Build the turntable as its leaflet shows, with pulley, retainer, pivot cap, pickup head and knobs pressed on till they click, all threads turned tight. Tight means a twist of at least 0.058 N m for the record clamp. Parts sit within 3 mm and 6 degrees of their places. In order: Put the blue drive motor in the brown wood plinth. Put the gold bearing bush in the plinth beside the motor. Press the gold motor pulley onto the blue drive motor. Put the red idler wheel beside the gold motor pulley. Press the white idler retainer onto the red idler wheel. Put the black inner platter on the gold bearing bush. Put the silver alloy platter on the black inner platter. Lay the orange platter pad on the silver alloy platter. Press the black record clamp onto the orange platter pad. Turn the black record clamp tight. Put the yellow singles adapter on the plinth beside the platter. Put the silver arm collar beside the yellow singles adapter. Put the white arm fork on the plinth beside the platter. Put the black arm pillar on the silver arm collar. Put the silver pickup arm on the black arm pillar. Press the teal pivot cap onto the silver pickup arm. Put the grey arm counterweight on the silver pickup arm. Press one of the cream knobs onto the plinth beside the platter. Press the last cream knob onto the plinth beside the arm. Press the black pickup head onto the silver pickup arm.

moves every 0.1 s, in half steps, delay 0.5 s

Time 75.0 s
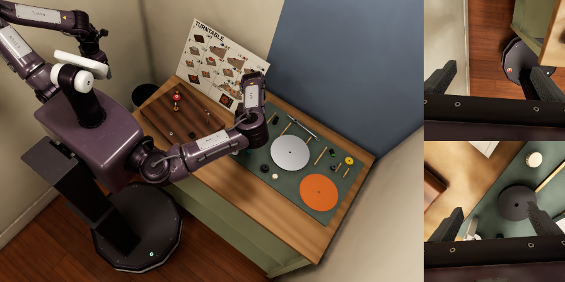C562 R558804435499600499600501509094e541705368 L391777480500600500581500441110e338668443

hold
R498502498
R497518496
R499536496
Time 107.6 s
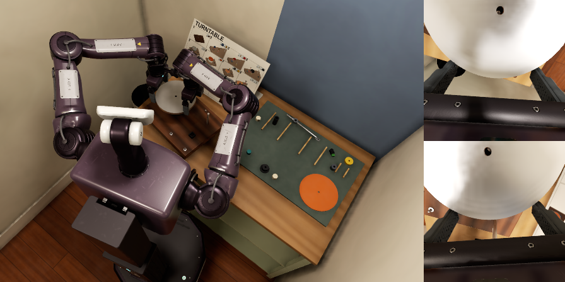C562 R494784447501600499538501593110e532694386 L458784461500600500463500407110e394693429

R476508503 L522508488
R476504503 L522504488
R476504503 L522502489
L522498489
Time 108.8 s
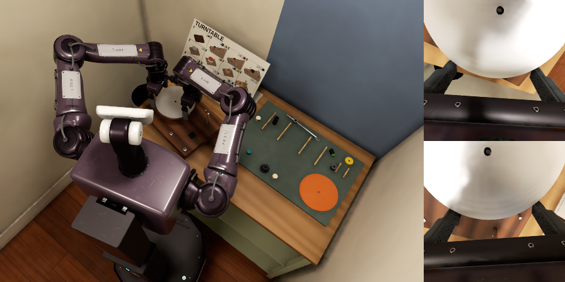C562 R493795447501600499538501593110e531701388 L457795462500600500463500407110e395698431

L522498489
hold
hold
R487494498 L511492494
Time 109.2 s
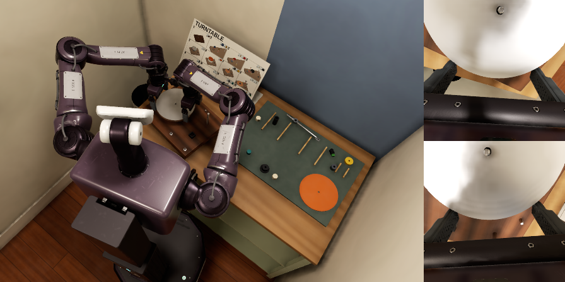C562 R493800447501600499538501593110e531704389 L457800462500600500463500407110e395701432

R499494494 L502492498
R508494490 L492492500
R516492489 L486490503
R513484493 L490476500
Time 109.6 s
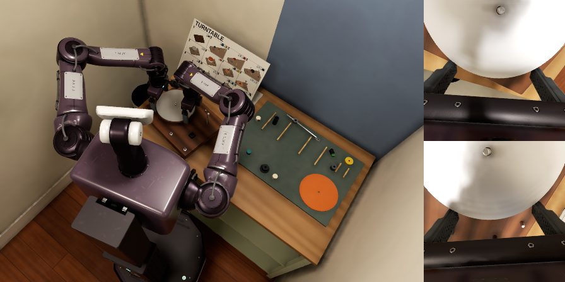C562 R493802447501600499538501593110e531705389 L457802462500600500463500407110e396702432

R506474497 L496454499e499476494
R502472498 L500438498e500468492
R501476496 L502434498e502470491
R501482496 L501444496
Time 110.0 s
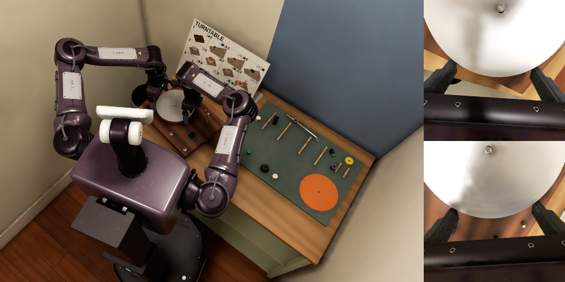C562 R494802447498600500537500593110e534704388 L456801462502600499463500407110e393702432

R502488498 L501460496
R502494498 L500480498
hold
hold
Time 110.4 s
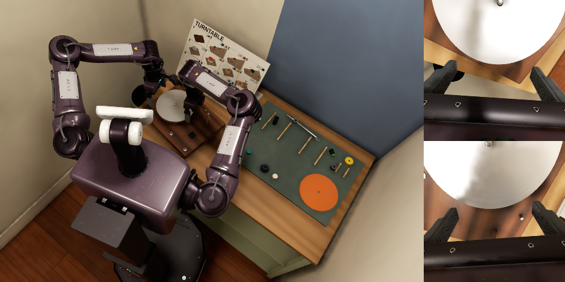C562 R495797446498600501537500593110e536702387 L455793463503600499463500407110e391698430

hold
L501498496
hold
hold
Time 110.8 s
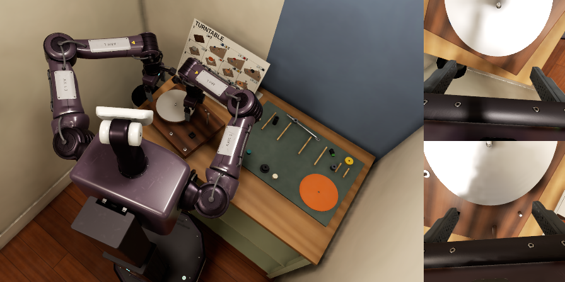C562 R495795446498600501537500593110e536701386 L455784463503600499463500407110e390694428

R503498495
hold
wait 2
B500499497
B500496485
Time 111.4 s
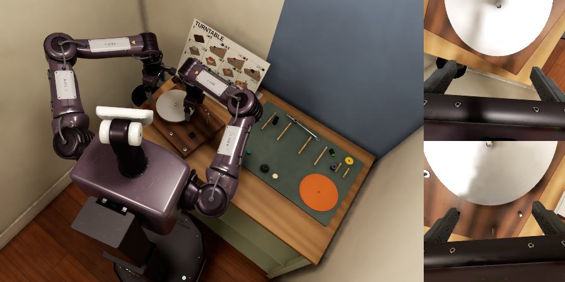C562 R495795446498600501537500593110e536701386 L455784463503600499463500407110e390694428

B501491469
B501487454
B501483443
R505498495 B501481435
B502480432
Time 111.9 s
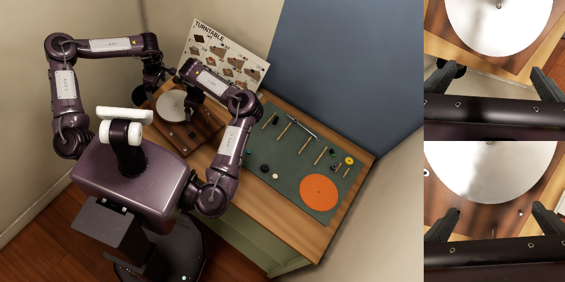C562 R497795446498600501538500593110e537701386 L456784463503600499462500407110e391694429

B501481433
B501482438
B501485446
B501488457
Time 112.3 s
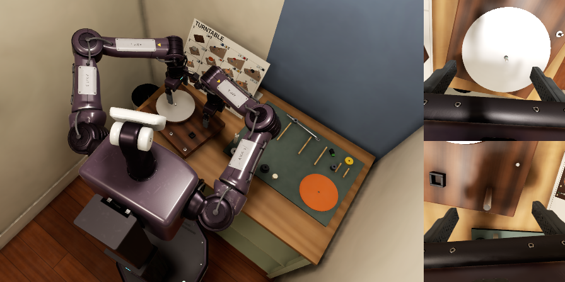C562 R521795436498600501551500586110e550701372 L483784459503600498449500414110e410694434

B500492472
B500496487
B501498491
B503496480
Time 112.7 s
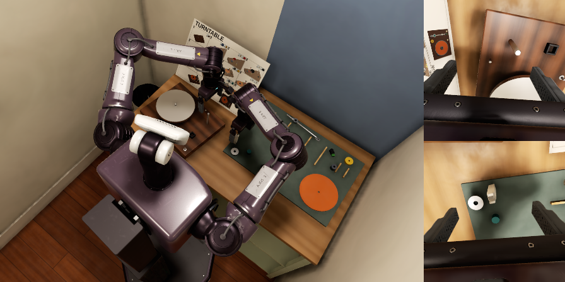C562 R550795417498600502567500574110e565700349 L517784447502600498433500426110e441694438

B505491464
B507487449
B509484439
B510483433
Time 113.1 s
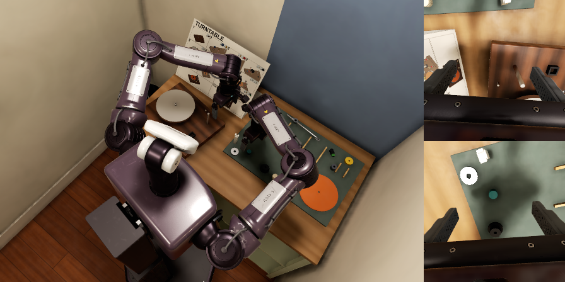C562 R559795408498600502573500569110e571701337 L529784441502600498427500431110e456694437

B509482432
B508483434
B507485440
B507488450
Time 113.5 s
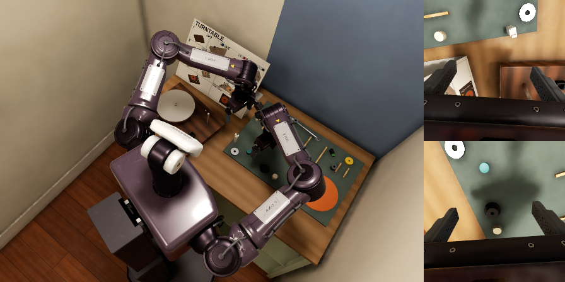C562 R574795396499600502580500560110e577701326 L548784432502600497420500440110e472694436

B505491464
B503495479
hold
hold
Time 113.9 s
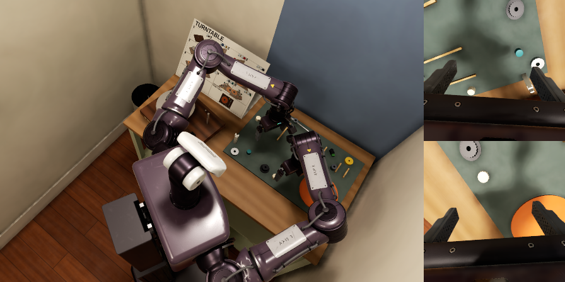C562 R597795369499600502591500542110e585700300 L579784409501600497409500458110e505694430

hold
hold
hold
hold
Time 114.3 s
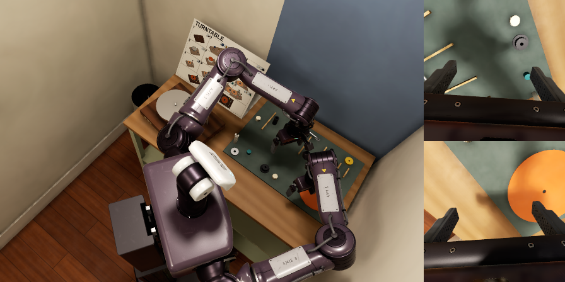C562 R606795355499600503594500533110e587701285 L592784397501600497406500467110e523694424

hold
hold
hold
R516508489500506500500 L517514484500494500500
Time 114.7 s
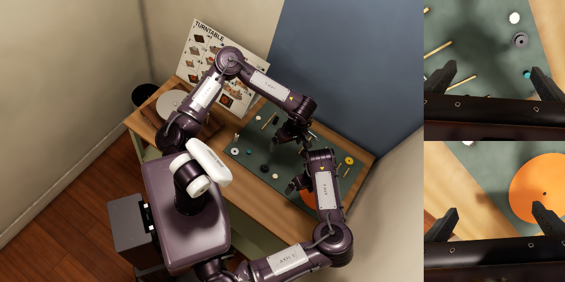C562 R605794356499600502594500533110e587700286 L591784398501600497406500467110e522694424

R539520480502514500500 L539532470500488500500
R556530473502520502500 L559548460498482500500
R561534470502522502500 L568554454498478498500
R561534470502522500500 L570556452500478498500
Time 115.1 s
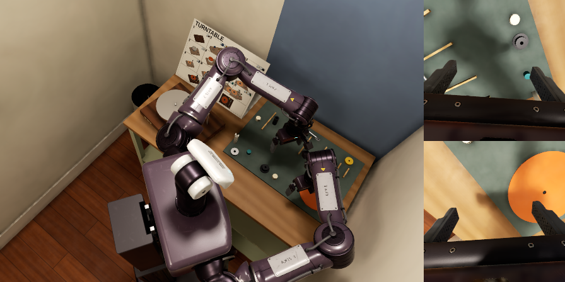C562 R605795356499600502594500533110e587701286 L591784398501600497406500467110e523694424

R561534470502524500500 L566556452500478498500
R556530473504522499500 L564554455497480496500
R552528473504520499500 L561550457497480496500
R541522480502516498500 L546538466500484498500
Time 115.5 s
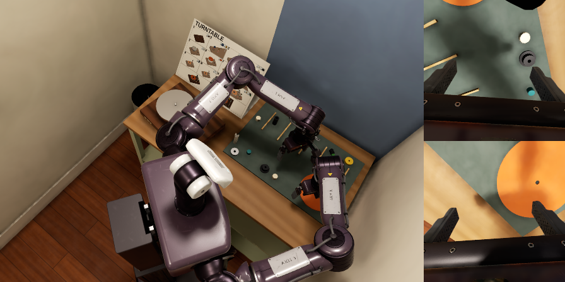C562 R614800352499600503597500522110e588704284 L601792391501600496410499457110e531698419

R528516486500510498500 L532524477500490498500
R513506491500506500500 L514512489
hold
hold
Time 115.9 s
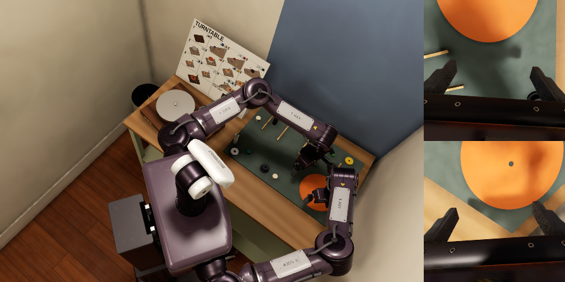C562 R628807346499600505600500505110e590711282 L616805382503600495418499443110e545708406

hold
R498498498
hold
hold
